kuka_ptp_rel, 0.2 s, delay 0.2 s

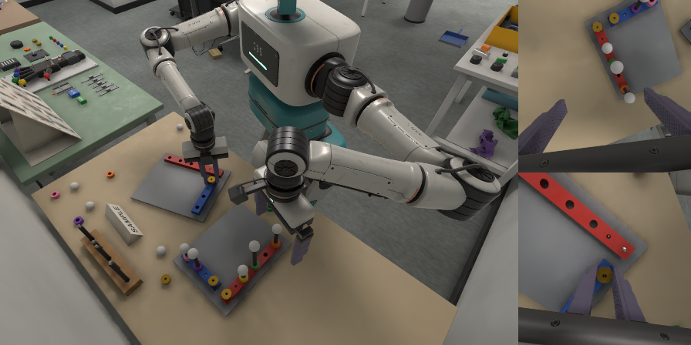R joints 84 4 -104 99 -98 77 -156, 348 46 44, 0 0 -100, -95 30 0, 25. L joints 94 92 -77 126 -80 103 -142, 310 400 228, 0 0 -100, 6 -100 0, 128. Torso joints 345. Base. Camera 489 645 804, -30 -56 -77, -88 47 0

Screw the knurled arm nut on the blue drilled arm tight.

R: PTP_REL {A1 -1.71, A2 0.28, A3 1.43, A4 -0.17, A5 -1.37, A6 1.51, A7 23.55}
R: GRIP(20.5)
L: PTP_REL {A1 -0.14, A2 0.06, A3 -0.15, A4 0.07, A5 -0.17, A6 -0.25, A7 -0.03}
SET_torso({t1 1.4})
